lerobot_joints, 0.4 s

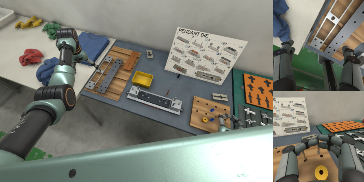R joints -51 32 97 87 59 53, 257 -561 92, 74 -67 -5, -67 -74 0, 0, tips 0 -10 130, 12 7 130, -12 7 131. L joints 51 0 48 0 -99 90, 657 236 146, 0 0 -100, 0 -100 0, 126, tips 0 75 145, 12 -74 147, -12 -74 147. Torso joints 791. Base. Camera 119 -11 736, 50 -7 -87, -14 -99 0
{"right_j1.pos": -51.2, "right_j2.pos": 32.1, "right_j3.pos": 96.9, "right_j4.pos": 86.6, "right_j5.pos": 59.2, "right_j6.pos": 53.3, "right_grip.pos": 0, "right_thumb_x.pos": 0.0, "right_thumb_y.pos": -10.1, "right_thumb_z.pos": 129.7, "right_index_x.pos": 11.5, "right_index_y.pos": 7.1, "right_index_z.pos": 130.1, "right_middle_x.pos": -11.5, "right_middle_y.pos": 6.9, "right_middle_z.pos": 130.8, "left_j1.pos": 51.2, "left_j2.pos": 0.0, "left_j3.pos": 47.5, "left_j4.pos": -0.1, "left_j5.pos": -98.8, "left_j6.pos": 90.0, "left_grip.pos": 100, "left_thumb_x.pos": 0.0, "left_thumb_y.pos": 75.1, "left_thumb_z.pos": 145.5, "left_index_x.pos": 11.5, "left_index_y.pos": -74.1, "left_index_z.pos": 146.5, "left_middle_x.pos": -11.5, "left_middle_y.pos": -74.1, "left_middle_z.pos": 146.5, "t1.pos": 791.2, "forward.pos": 0.0, "left.pos": 0.0, "turn_left.pos": 0.0}

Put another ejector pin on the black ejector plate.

{"right_j1.pos": -57.9, "right_j2.pos": 22.0, "right_j3.pos": 108.2, "right_j4.pos": 70.1, "right_j5.pos": 53.5, "right_j6.pos": 51.6, "right_grip.pos": 0, "right_thumb_x.pos": 0.0, "right_thumb_y.pos": -5.1, "right_thumb_z.pos": 125.5, "right_index_x.pos": 11.5, "right_index_y.pos": 4.0, "right_index_z.pos": 128.2, "right_middle_x.pos": -11.5, "right_middle_y.pos": 1.8, "right_middle_z.pos": 127.7, "left_j1.pos": 51.3, "left_j2.pos": 0.0, "left_j3.pos": 47.4, "left_j4.pos": -0.1, "left_j5.pos": -98.7, "left_j6.pos": 90.0, "left_grip.pos": 100, "left_thumb_x.pos": 0.0, "left_thumb_y.pos": 75.2, "left_thumb_z.pos": 145.4, "left_index_x.pos": 11.5, "left_index_y.pos": -74.1, "left_index_z.pos": 146.5, "left_middle_x.pos": -11.5, "left_middle_y.pos": -74.1, "left_middle_z.pos": 146.5, "t1.pos": 791.2, "forward.pos": 0.0, "left.pos": -0.1, "turn_left.pos": 0.0}
